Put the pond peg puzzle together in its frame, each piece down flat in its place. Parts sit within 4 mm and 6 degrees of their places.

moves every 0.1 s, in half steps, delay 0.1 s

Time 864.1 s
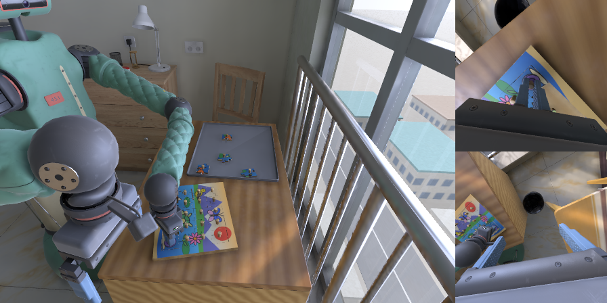C534 R457598310500600500473500404110e332566316 L458672375500600500434500575014e447618502

hold
L499494503
L497476503
L499458509
L508450531500502500500
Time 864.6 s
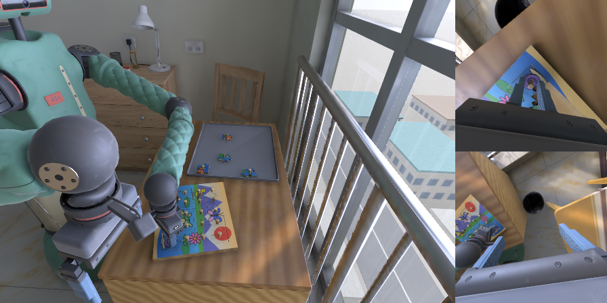C534 R457598310500600500473500404110e332566316 L458670375500600500434500575026e448617502

L518454560500506500500
L531468593500510500500
L541486617501512502500
L543496629501512502500
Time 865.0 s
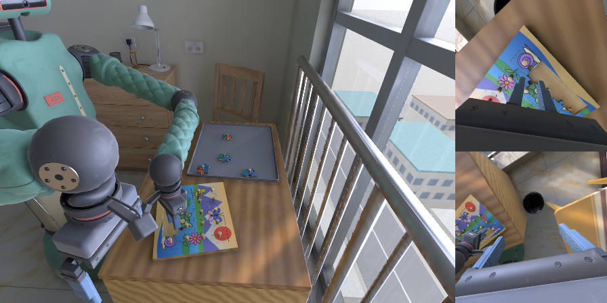C534 R457598311500600500473500404110e332566316 L462662387501600500437501578026e454613514

L544498635500512500500
L543498634500512500500
L546498635501514502500
L545498633501514502500
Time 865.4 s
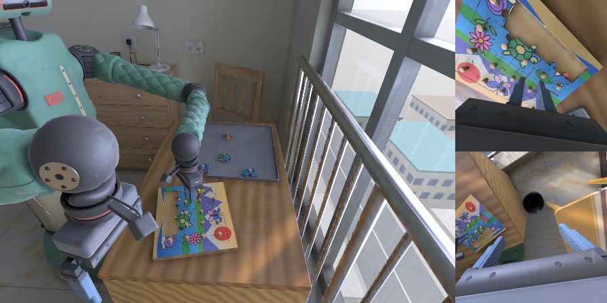C534 R457598310500600500473500404110e332566316 L472661415501600499445501583026e461614542

L544498631502512499500
L546496635502512499500
L544496635501514502500
L544498635501514502500
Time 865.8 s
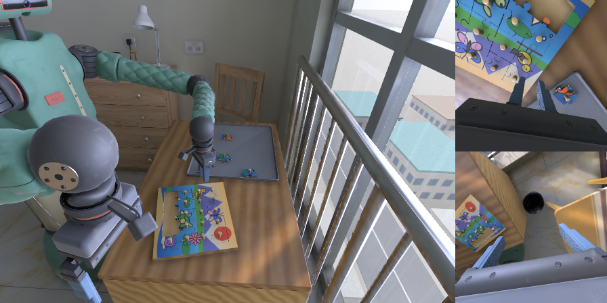C534 R457598311500600500473500404110e332566316 L482661443501600500453500588026e463614568

L545502633500512500500
L544508631500512500500
L543512627500512500500
L536516611500510500500
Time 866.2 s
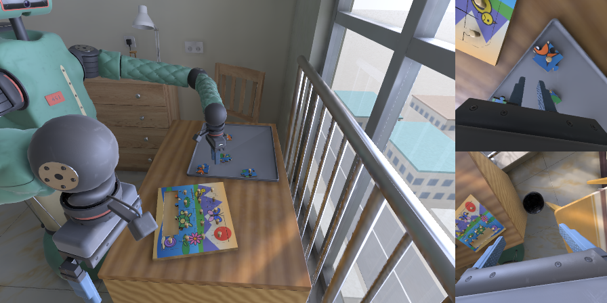C534 R457598311500600500473500404110e332566316 L492662471500600499462501593026e459613594

L530516591502508499500
L520510559502506499500
L510504530500504500500
L503500512
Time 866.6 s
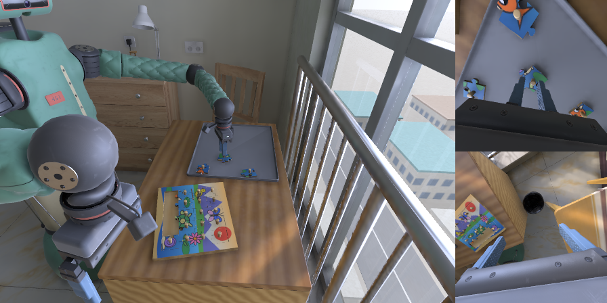C534 R457598311500600500473500404110e332566316 L498666490500600500468500595026e455613610

hold
hold
hold
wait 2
L498498501
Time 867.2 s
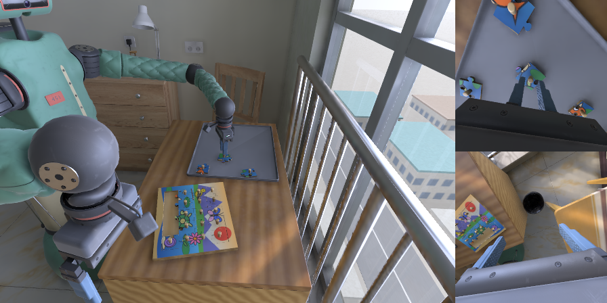C534 R457598311500600500473500404110e332566316 L499666492500600500469500595026e454613611

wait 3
L501504502
L501516502
L500522500
L500522500
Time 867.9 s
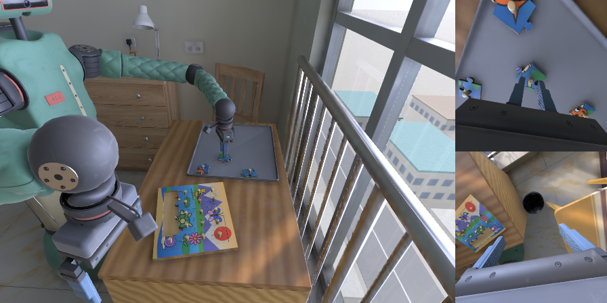C534 R457598310500600500473500404110e332566316 L499668492500600500469500595026e454614611

L499516503
L499510503
L499504503500500500475
hold
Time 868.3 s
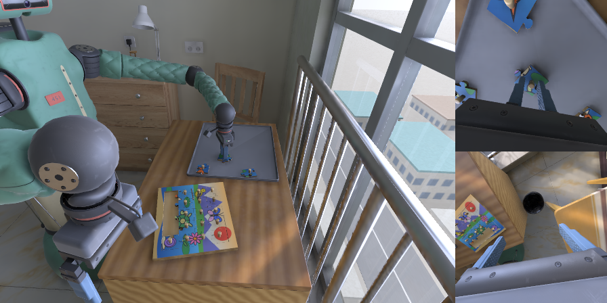C534 R457598310500600500473500404110e332566316 L499672492500600500469500595026e454616610

hold
hold
hold
hold
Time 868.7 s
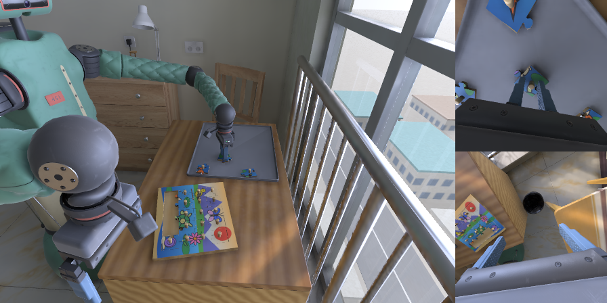C534 R457598310500600500473500404110e332566316 L499673492500600500469500595015e454616610

hold
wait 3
L497476497
L492454486500498500500
L480444456500496500500
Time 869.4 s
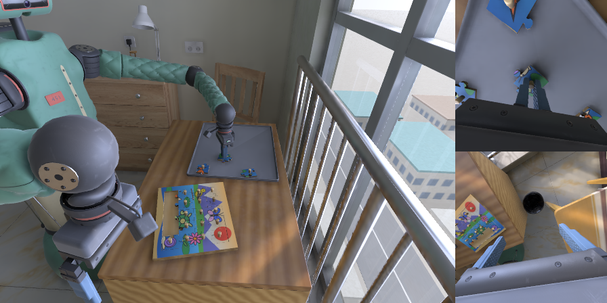C534 R457598310500600500473500404110e332566316 L499671491500600500469500595011e454615610

L466452427500492500500
L458466402500490500500
L453482389500490500500
L451494390500490500500
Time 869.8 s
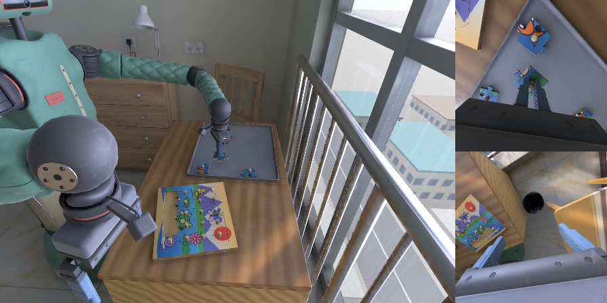C534 R457598310500600500473500404110e332566316 L493661477500600500464500593011e458613598

L451496388500488500500
L452496392497488499500
L450496386497490499500
L451498388500490500500e505504384
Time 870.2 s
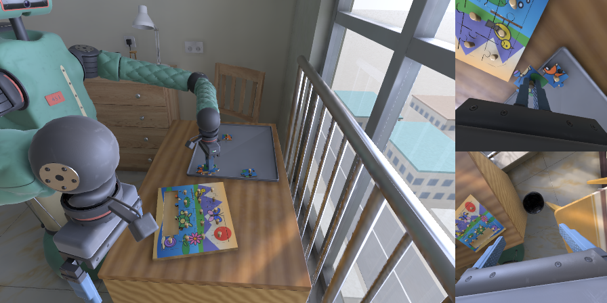C534 R457598310500600500473500404110e332566316 L483661452500600500456500590011e462615577

L453498388500488500500
L452496388499488498500
L451496390497490499500
L451496390498490501500
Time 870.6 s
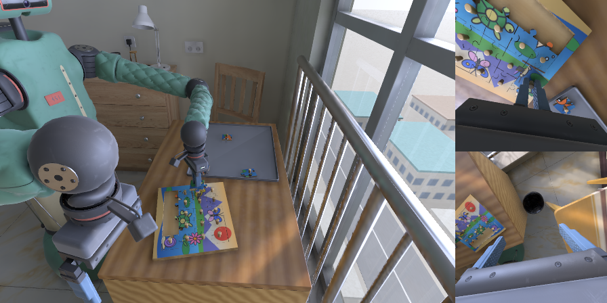C534 R457598310500600500473500404110e332566316 L473661427500600501449500586011e462615553

L454498391498488501500
L455502393499490498500
L455506399499490498500
L460506412499492498500
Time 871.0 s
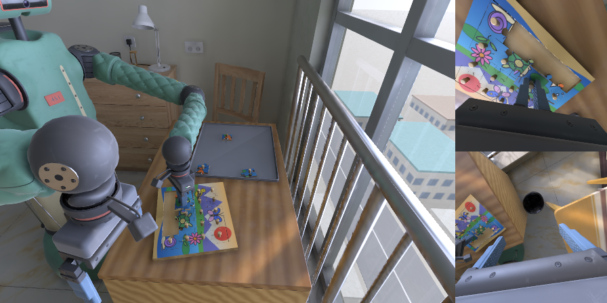C534 R457598310500600500473500404110e332566316 L463662403500600500442500581011e458616530

L469506435498494501500
L482504462498496501500
L492502486
hold
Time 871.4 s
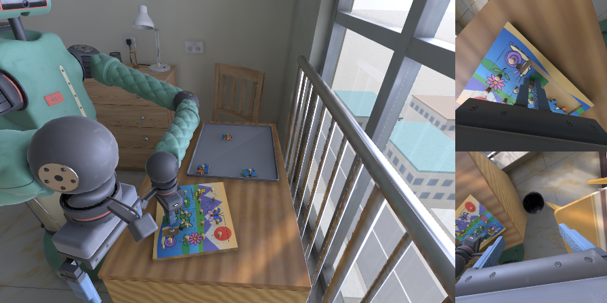C534 R457598310500600500473500404110e332566316 L457664388500600500438500579011e454616515

hold
hold
L498498501
L496508501
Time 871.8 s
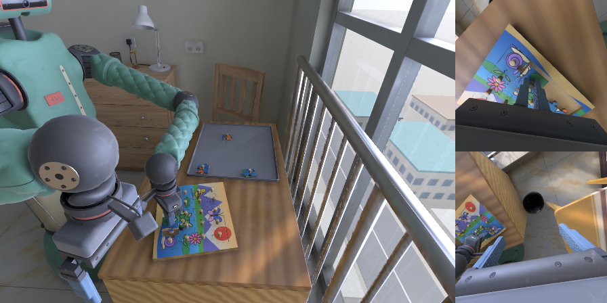C534 R457598310500600500473500404110e332566316 L457664388500600500438500578011e453616515

L496518501
L497520503500502500500
L497514503
L497508503
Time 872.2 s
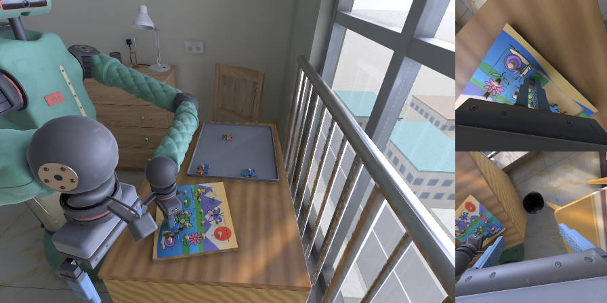C534 R457598310500600500473500404110e332566316 L456668388500600500439500579011e453618515

hold
L498498501
hold
hold
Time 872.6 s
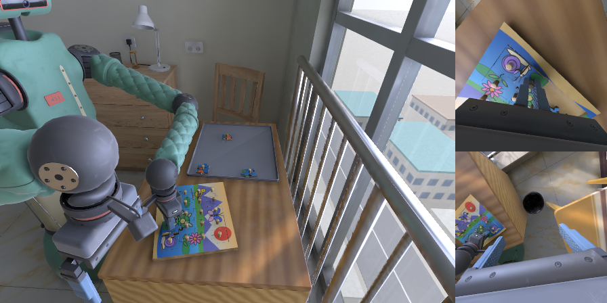C534 R457598310500600500473500404110e332566316 L456669388500600500439500579011e453619515

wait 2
L499498503
L499500503
L498502501
L498502501
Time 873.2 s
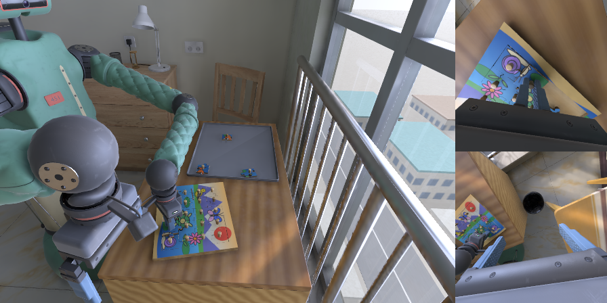C534 R457598310500600500473500404110e332566316 L456670388500600500439500579011e453619515

hold
hold
L500498504500498500500
hold
hold
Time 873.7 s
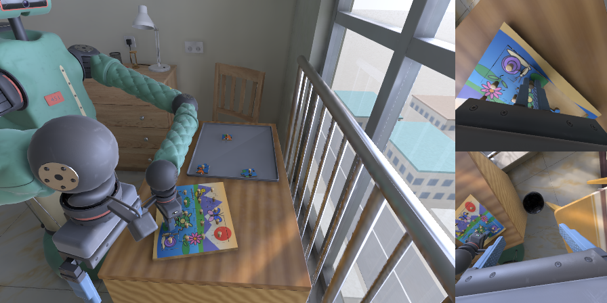C534 R457598310500600500473500404110e332566316 L456670388500600500438500579011e453619515

hold
L498496501
hold
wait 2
L499500503
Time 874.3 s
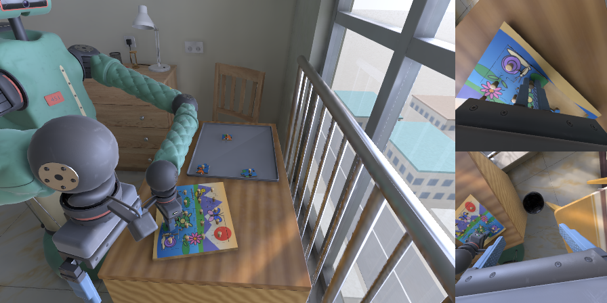C534 R457598310500600500473500404110e332566316 L456670388500600500438500579011e453619515

L499504503
L499504503
L499502503
L499500503
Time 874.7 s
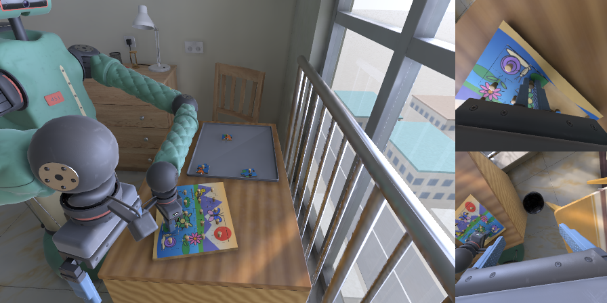C534 R457598310500600500473500404110e332566316 L456671388500600500438500579011e453620515

hold
hold
L498498501500500500515
hold
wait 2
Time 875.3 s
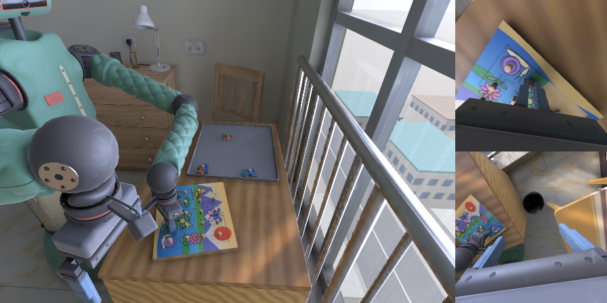C534 R457598310500600500473500404110e332566316 L456672388500600500438500579014e452620515

hold
hold
L499486503
L500466504
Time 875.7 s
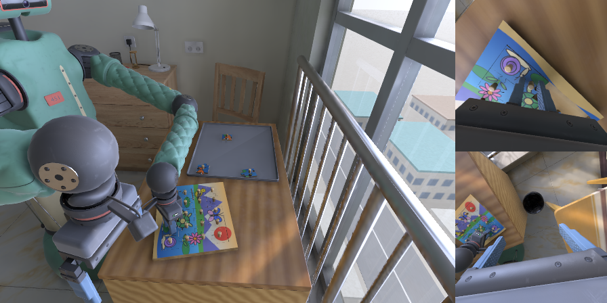C534 R457598310500600500473500404110e332566316 L456672388500600500438500579026e452620515

L509452516499506498500
L526450533499518498500
L549462558500532500500
L572478581500546500500
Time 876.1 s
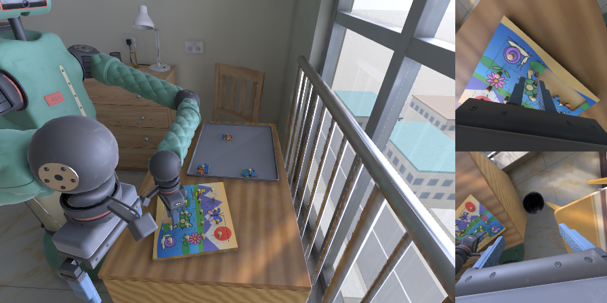C534 R457598310500600500473500404110e332566316 L460663392500600500445500584026e455615518

L586490595500554500500
L590496600501558502500
L590496600500558500500
L590496600500558500500
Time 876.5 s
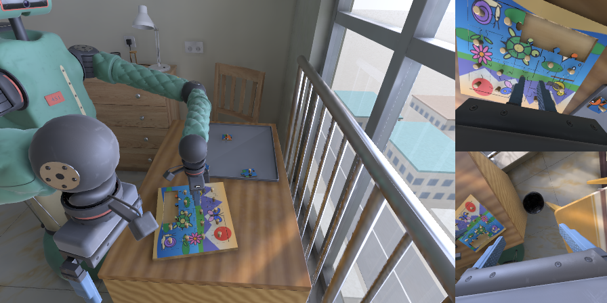C534 R457598311500600500473500404110e332566316 L478662412500600500482500598026e461611535

L588496600500558500500
L590498600500558500500
L588498600500558500500
L588500600500558500500
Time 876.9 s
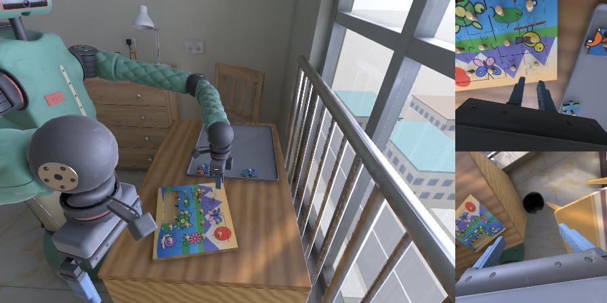C534 R457598310500600500473500404110e332566316 L498662433500600500525500597026e464608554

L586502597499556498500
L586508597499556498500
L582512590500552500500
L570514577502544499500
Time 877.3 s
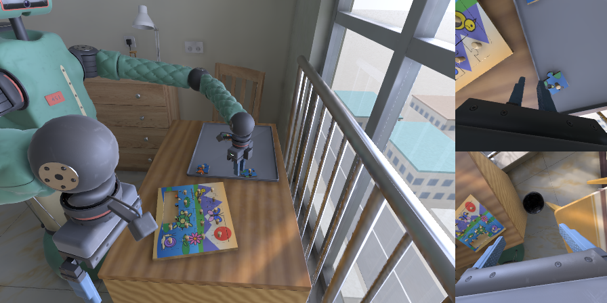C534 R457598310500600500473500404110e332566316 L517663454500600500562500578026e464606569

L551512557501534497500
L529506534499520498500
L511502517500510500500
hold
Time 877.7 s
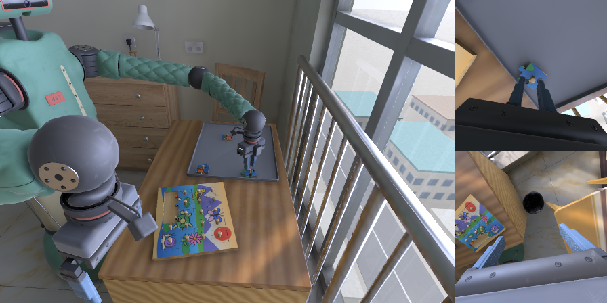C534 R457598310500600500473500404110e332566316 L526666464500600500577500564026e464606575

hold
hold
L499504503
L501514504
L501522504
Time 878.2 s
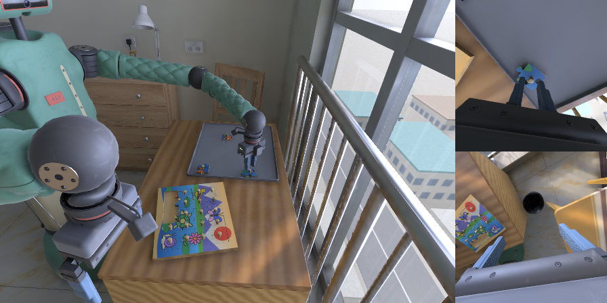C534 R457598310500600500473500404110e332566316 L527667464500600500578500563026e464606575

L499522503
L499518503
L499510503
L499504503500500500475
